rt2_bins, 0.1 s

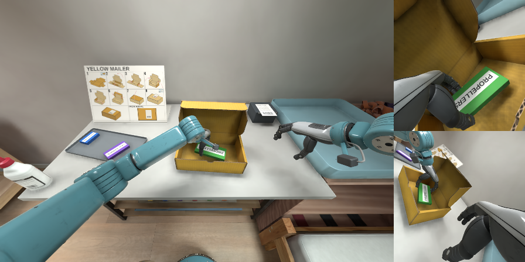R 441 -319 1078, 17 8 -98, 89 42 19, 71, tips 15 4 124, 21 90 125, 4 90 125. L 540 -33 955, 0 0 -100, -94 34 1, 60, tips 16 -9 124, 21 -84 126, 4 -84 125. Base. Head 0 42. Camera 133 0 1428, 74 0 -67, 0 -100 0

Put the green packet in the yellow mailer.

0 128 128 128 128 128 128 64 128 128 128 128 128 128 128 128 128 129 128 121 128 128 128 134 128 128 128 128 128 128 128 128 128 128 128 128 128 128
